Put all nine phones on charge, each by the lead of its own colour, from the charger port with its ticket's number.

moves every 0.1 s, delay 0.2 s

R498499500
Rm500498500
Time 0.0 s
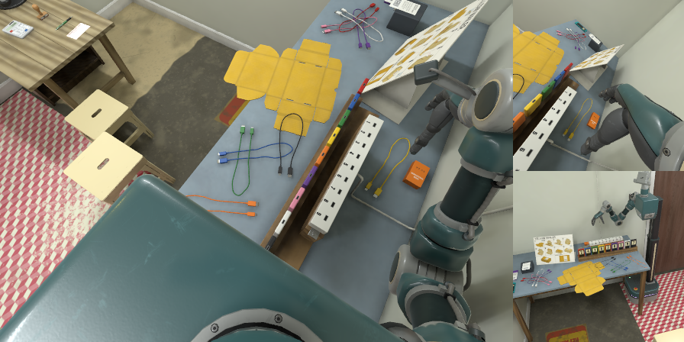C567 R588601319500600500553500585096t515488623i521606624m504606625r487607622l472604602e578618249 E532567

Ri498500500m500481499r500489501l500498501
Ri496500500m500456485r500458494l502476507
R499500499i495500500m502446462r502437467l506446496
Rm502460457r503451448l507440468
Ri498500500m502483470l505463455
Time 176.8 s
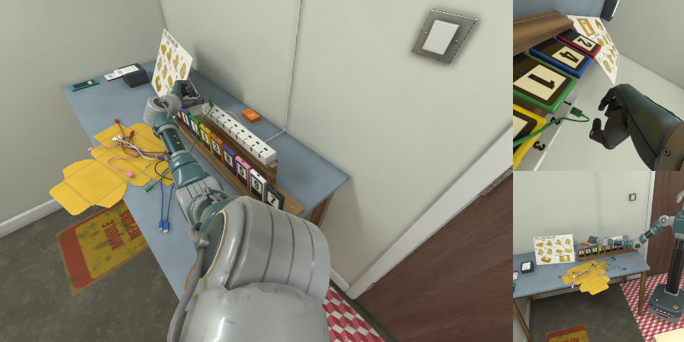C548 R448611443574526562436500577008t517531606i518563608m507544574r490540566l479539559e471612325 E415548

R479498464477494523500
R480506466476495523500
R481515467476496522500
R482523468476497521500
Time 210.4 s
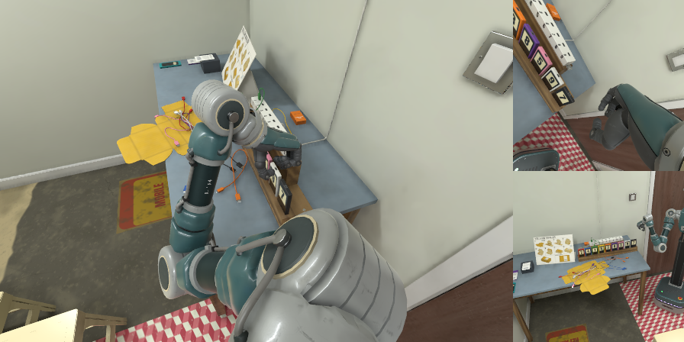C547 R514596340517597480576500565007t517531606i518563607m507544574r490540566l479539560e468618295 E436547

hold
hold
hold
hold
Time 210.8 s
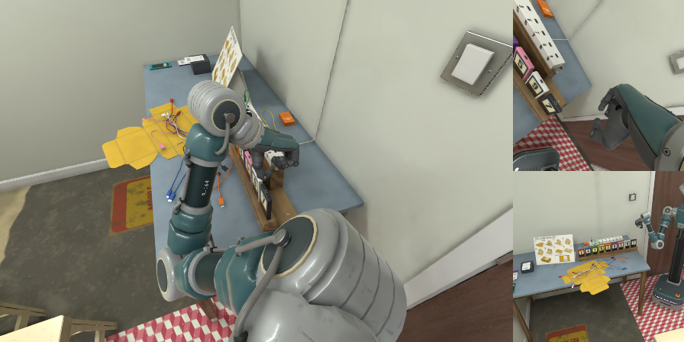C547 R512596339516597480576500565007t517531606i518563607m507544574r490540566l479539560e466618294 E436547

hold
hold
hold
hold
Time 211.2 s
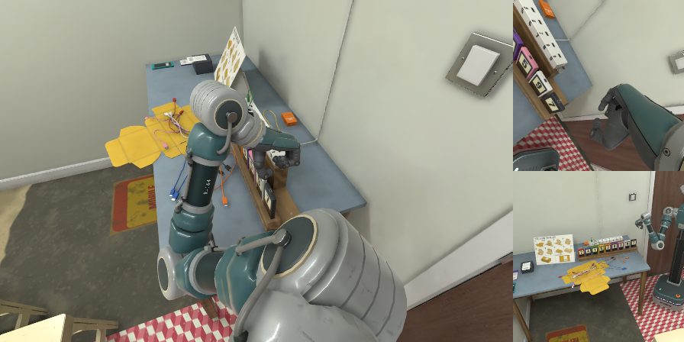C547 R513596340517597480576500565007t517531606i518563607m507544574r490540566l479539560e467618295 E436547

hold
hold
R498503502501493501500
R494508506503485502500e507509492
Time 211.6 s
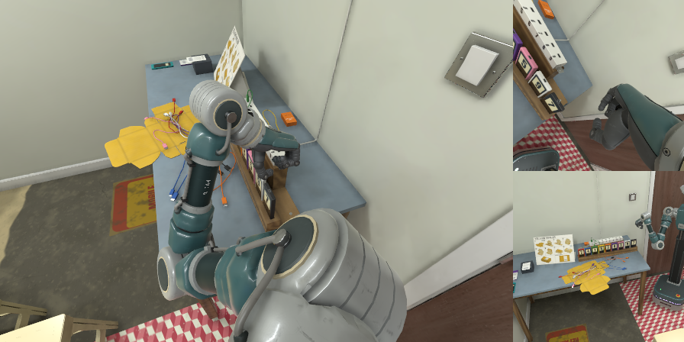C547 R513596340517597480576500565007t517531606i518563607m507544574r490540566l479539560e467618295 E436547

R489513510504477504500e515515490
R486516515504471505500e520517490
R482517521503467506500e521515493
R478516526503465507500e516511496
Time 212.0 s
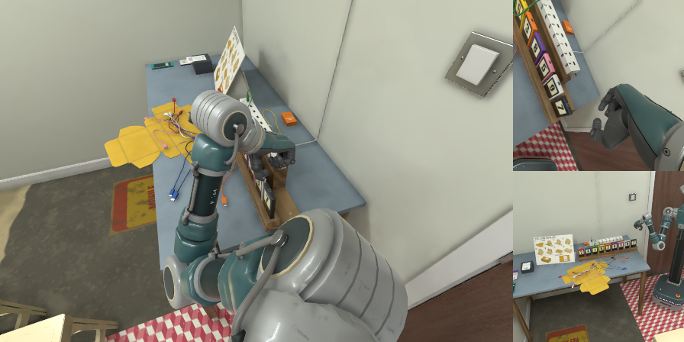C547 R509601345517598489554500584007t517531606i518563607m507544574r490540566l479539560e472623291 E436547

R475515530503465508500e508505500
R473516533502466508500
R472522535501468508500
R471529536501471507500
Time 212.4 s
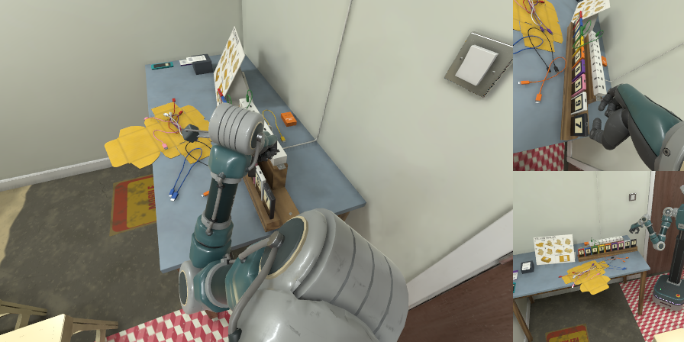C547 R498608358510599498507501600007t517531606i518563607m507544574r490540566l479539560e476625291 E436547

R472537535500474506500
R473542534500477506500
R474547533500480505500
R475549531500482504500
